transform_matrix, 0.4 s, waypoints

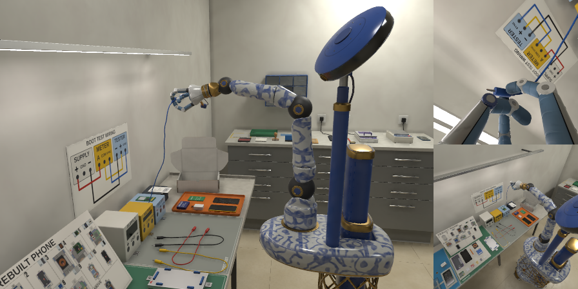R 632 -40 594, 96 2 -26, -9 96 -26, 19, tips 0 29 102, 11 2 133, -12 3 133. Base. Camera 115 1413 771, 21 -95 -24, -98 -21 -2
matrix: -0.248 -0.090 0.965 0.632 -0.278 0.960 0.018 -0.040 -0.928 -0.264 -0.263 0.594; gripper: 0.019; thumb: 0.000 0.029 0.102; index: 0.011 0.002 0.133; middle: -0.012 0.003 0.133
base: 0.000 0.000 0.000

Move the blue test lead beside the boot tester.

matrix: -0.572 -0.309 0.760 0.529 -0.414 0.908 0.058 -0.069 -0.708 -0.281 -0.647 0.468; gripper: 0.005; index: 0.000 0.001 0.127; middle: -0.001 0.002 0.127
